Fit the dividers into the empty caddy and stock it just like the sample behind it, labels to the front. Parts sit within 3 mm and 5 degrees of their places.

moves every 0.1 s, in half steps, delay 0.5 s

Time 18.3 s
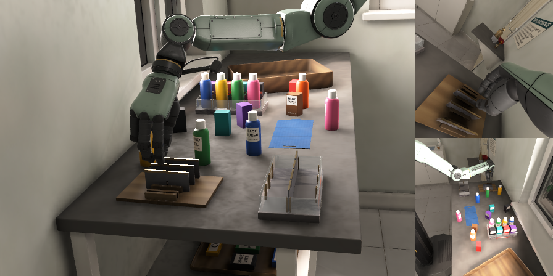C519 R467596504489599504467500405015t519539648i531573650m508573650r487549580e562529547

R500510498
R500518498
R500524500
R500526500
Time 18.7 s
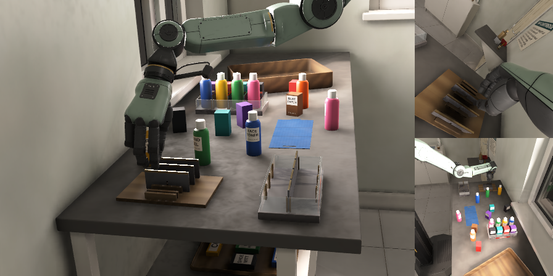C519 R466598504488599503471500404015t519539648i531573650m508573650r487549580e560528547

R500524500502500500500
R500520500
R500512500
hold
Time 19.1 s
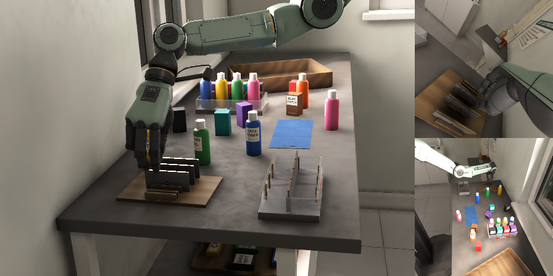C519 R466601504488599503471500404015t519539648i531573650m508573650r487549580e560527546

hold
hold
Rt500501500i500497500m500498500
Rt500504500i500494500m500495500
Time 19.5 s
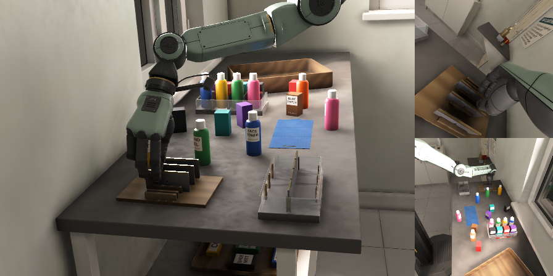C519 R466606504489599504471501404015t519539648i531573650m508573650r487549580e558526546

Ri500494500
Rt500504500i500494499m500495500
Rt500503500i500494499m500495500
Rt500503500i500495500m500495500
Rt500504500m500495500
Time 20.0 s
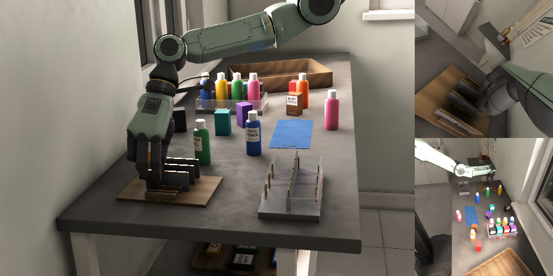C519 R466606504488599504471500404013t519539648i531572650m508572650r487549580e558526546

Rt500502499i499500499m500499499
Rt501506498i499498498m499499498r500500497
Rt501508497i499497498m499498498r500500496
R500496502
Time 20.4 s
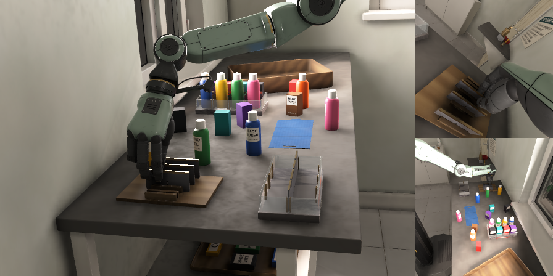C519 R466606504488599504471500404002t520544648i531564650m508566650r487549580e558526546

R500474500i499496499m500496499r500500497
R504452500r500500497
R514440500498498500500r500500497
R526440501i499495498r500501497
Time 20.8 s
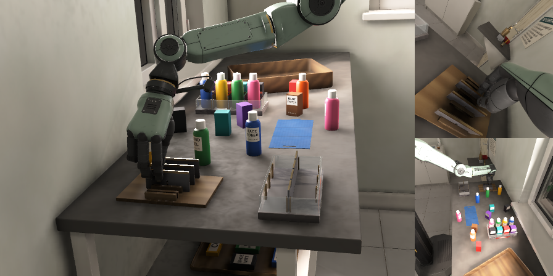C519 R466606504488599504471500404000t520545648i531564650m508564649r487549578e558526546

R540450501r500501497
R556464500
R570476498498498500500i499496499r500501497
R584488499498496500500
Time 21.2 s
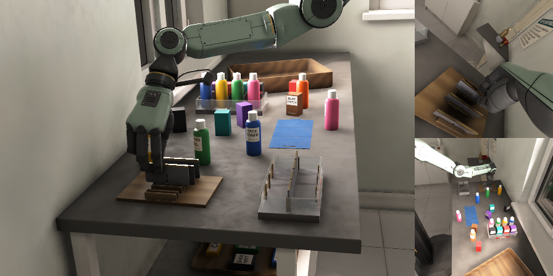C519 R466599504488599504471500404000t520546648i531564650m508564650r487549574e562530547

R594496501
R598500501498498498500t500507498r500501499
R600502499496496498500
R600502499
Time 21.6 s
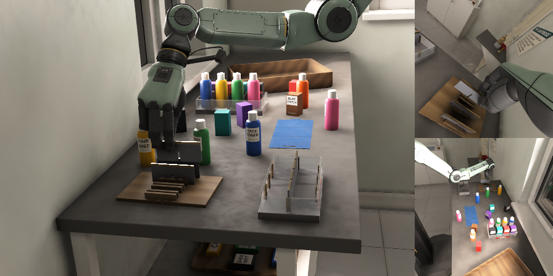C519 R477588504487599503471499404000t520545648i531563649m508564650r487550570e574540548

R600502499498498498500
R600502499498498500500
R600502501498496498500
R592504501
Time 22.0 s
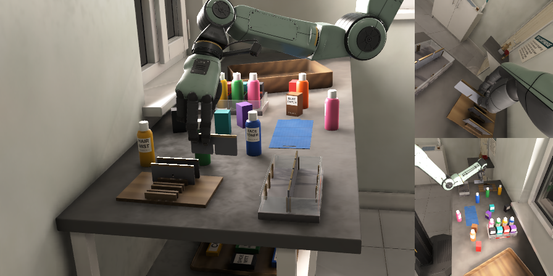C519 R497587505487599501474497404000t519545648i531563650m508564650r487551568e593552551

R576508501
R550520500
R524524499500498500500
R508514500
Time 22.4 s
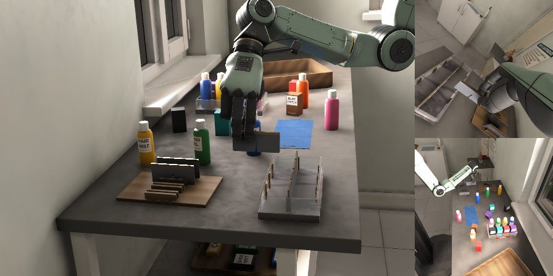C519 R520587505486599499475495403000t519545648i531563650m508564650r487551568e612558554

hold
R500500500498500498500
hold
hold
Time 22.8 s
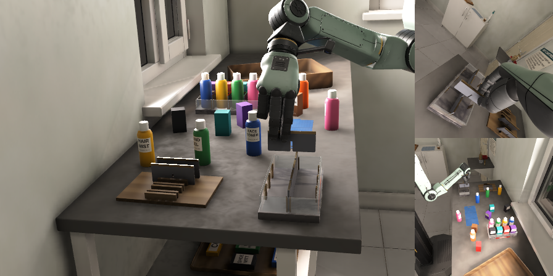C519 R534590505487599499476495403000t519545648i531563650m508564650r487551568e624560556

R500502500498504500500
R500506500494506498500
R500510500494504496500
R500512500496502496500
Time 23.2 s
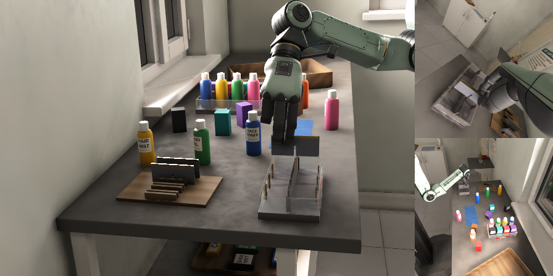C519 R535591505487599498477495403000t519545648i531563650m508564650r487551568e624560556

R498512500498500496500
R498512500500500494500
R500508500500500496500
R500502500
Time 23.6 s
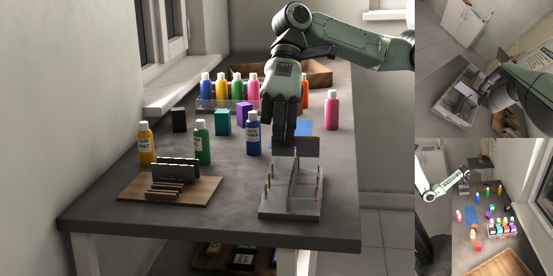C519 R535592505489599495474492404000t519545648i531563650m508564650r487551568e625560557

hold
hold
hold
R498504500500498496500
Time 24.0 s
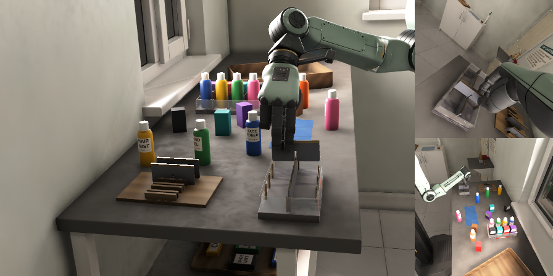C519 R535594505492600494473493404000t519545648i531563650m508564650r487551568e624560557

R496508500500498492500
R494510502498498492500
R496510502498500494500
R496506502498500496500
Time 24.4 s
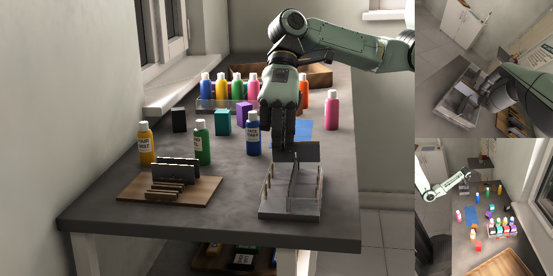C519 R535594505492600494474492404000t519545648i531563650m508564650r487551568e624560556

R496502502
R498504500502500504500
R502506498504500508500
R506506498504500510500
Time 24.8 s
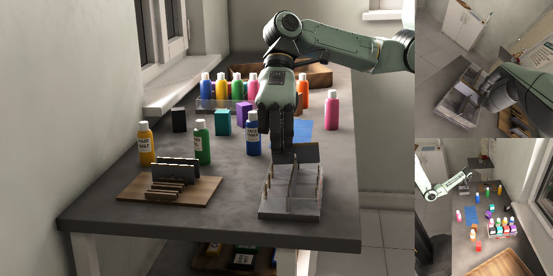C519 R534596505497600493474493404000t519545648i531563650m508564650r487551568e621560556

R506506500502500510500
R506508500502500508500
R504510498502500506500
R502512498
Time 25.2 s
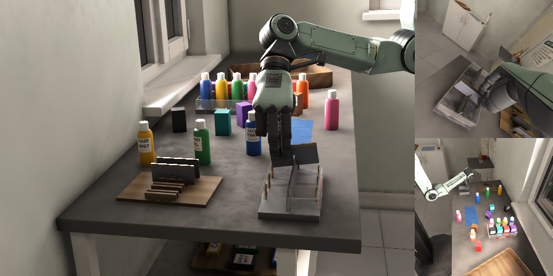C519 R533597505496600494474493404000t519545648i531563650m508564650r487551568e621560556

R500510500500500502500
R500510500
R502510500
R500510500
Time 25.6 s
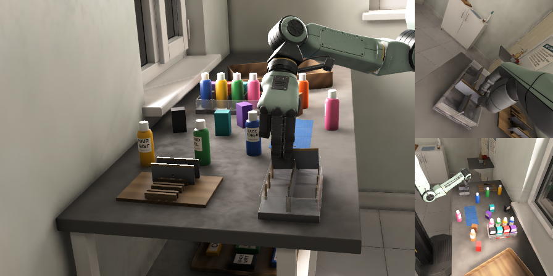C519 R535599505489599496475493403000t519545648i531563650m508564650r487551568e626560557

R500508500
R500508500
R500508500
hold
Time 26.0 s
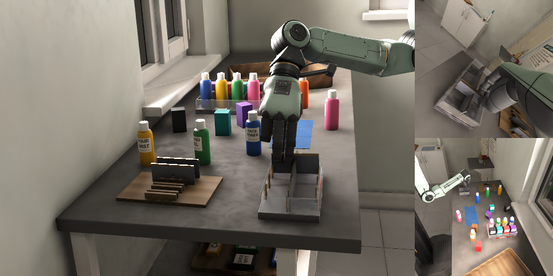C519 R535601505488599496475493403000t519545648i531563650m508564650r487551568e627560557

hold
hold
Rt500503499i499498499m500498499
Rt501500500i500499500m500499500
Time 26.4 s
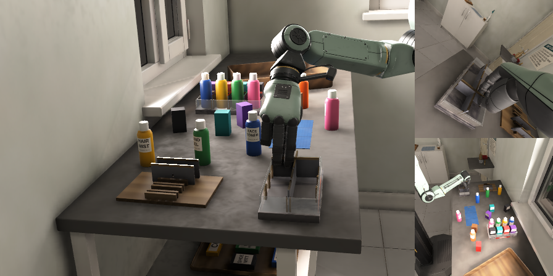C519 R535603505488599496475493403000t519545648i531563650m508564650r487551568e627560557

Rt500499500i500501500m500501500
hold
Rt500499500i500501500m500502500
Rt500499500i500502500
Rt500495500i500505500m500505500r500500501
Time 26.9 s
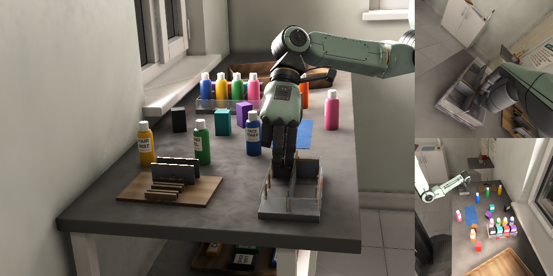C519 R535604505488599496475493403000t519545648i531564650m508564650r487551568e627560557

Rt500494500i500508500m500508500r500498505
Rt500496500i500507500r500497508
Rr500498508
Rt500501500r500499506
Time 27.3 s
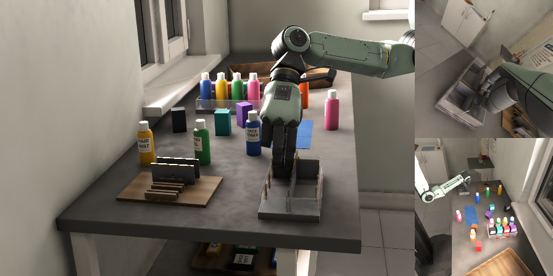C519 R535604505488599496475493403003t520543648i531565650m508566650r487551568e627560557

Rr500500504
R500488500
R498464500
R488454502
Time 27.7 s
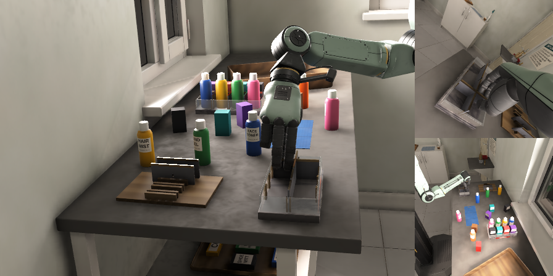C519 R535604505488599496475493403016t519538648i531573650m508574650r487548576e627560557

R470462505
R446478508502502500500
R418492511504502498500
R400498513
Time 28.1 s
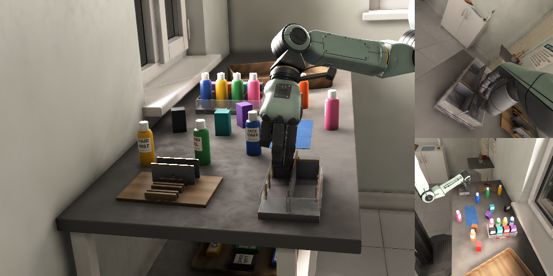C519 R534600505488599496475493403015t519539648i531573650m508574650r487548579e626560557

R394500512504502500500
R393500514
R393498514504502502500
R394498512504502502500
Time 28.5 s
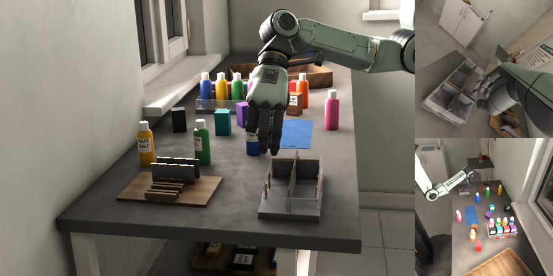C519 R523595506489599497474494404015t519539648i531573650m508574650r487548579e614559555

R396498512504502502500
R402500513504502502500
R410500511
R424504509502502502500
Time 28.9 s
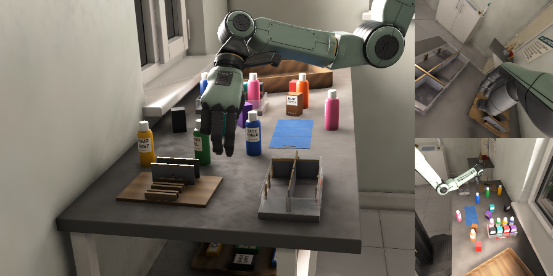C519 R499595509489599500473497404015t519539648i531573650m508574650r487548579e592551552

R446514508
R470522505
R488514502
hold
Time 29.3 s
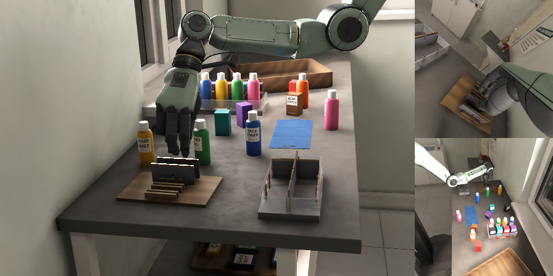C519 R476595512489599502472499404015t519539648i531573650m508574650r487548579e571539551

hold
hold
R500510498
R500518498
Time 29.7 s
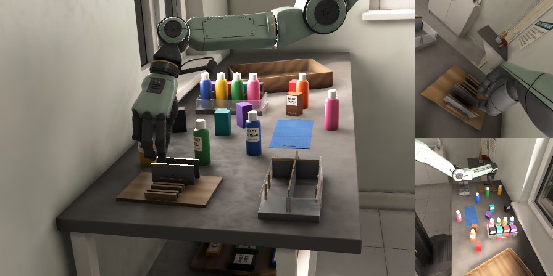C519 R468598513489599503472500404015t519539648i531573650m508574650r487548579e563532551

R502524500
R500526500
R500526500502502500500
R500520500
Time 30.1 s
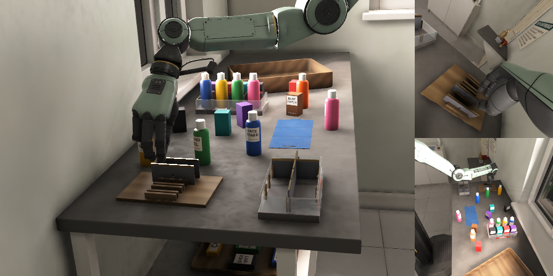C519 R468599513488599503471500404015t519539648i531573650m508574650r487548579e563532551

R502512500
hold
hold
hold
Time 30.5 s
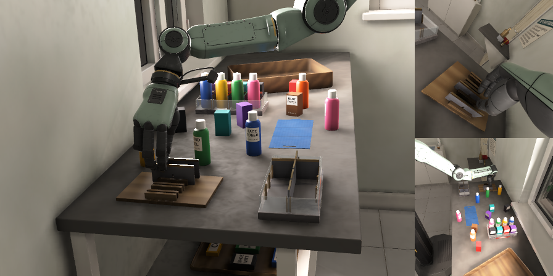C519 R468604513489599504471500404015t519539648i531573650m508574650r487548579e563531551

Rt500502501i500496500m500496500
Rt500504501i500495500m500494500
Rt500504500i500495500m500494500
Rt500506500i500494500m500494500
Rt500506500i500494500m500494500
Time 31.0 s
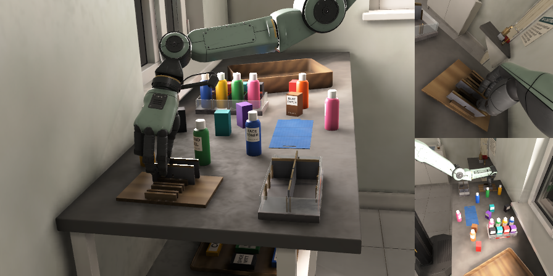C519 R468606513488599504471501404015t519539648i531573650m508574650r487548579e563531550

Rt500505500i500494500m500495500
R500486500t500502499i499498499m500498499
R502458500t501506498i499498499m499497498r500500499
R510438496498498500500t501511496i499497498m499496497r500500496
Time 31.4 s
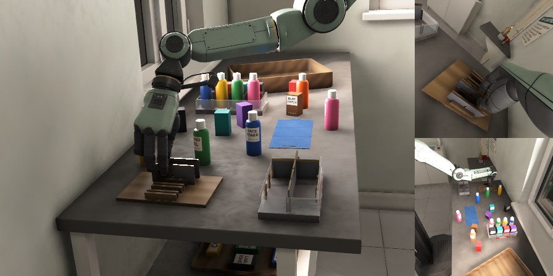C519 R468606513488599504471501404004t520544649i531567650m508567650r487548579e563531550

R526432491i499496498
R549442486498500500500i499495498m500495498r500500496
R567458478i499494498r500500497
R581476473498498500500r500500497
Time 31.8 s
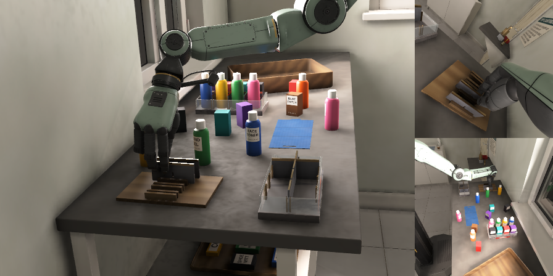C519 R468602513488599504471501404000t519545649i531565650m508564650r487548579e564532551

R593490467r500501497
R601498465498498498500
R605500466498498498500r500501497
R605502466496498500500
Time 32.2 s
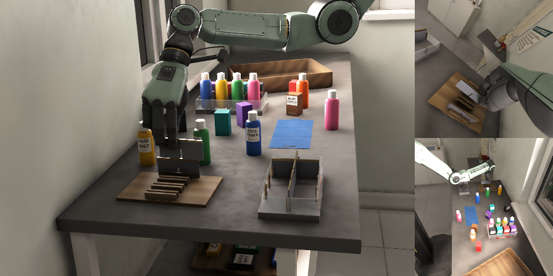C519 R478589510487599503471499404000t520547649i531564650m508564650r487549574e574541550

R605504464r500501497
R603502466498498498500
R597502467498496498500
R585506471r500501499
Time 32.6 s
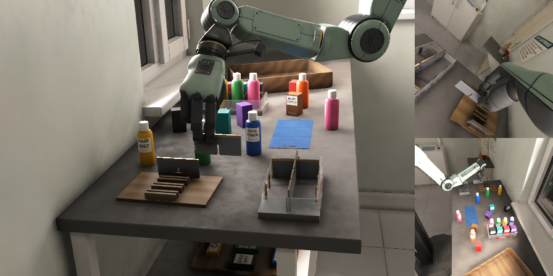C519 R500587503487599501472498404000t519546649i531564650m509564650r487550571e592551550

R559518480
R532524489
R512516496
hold
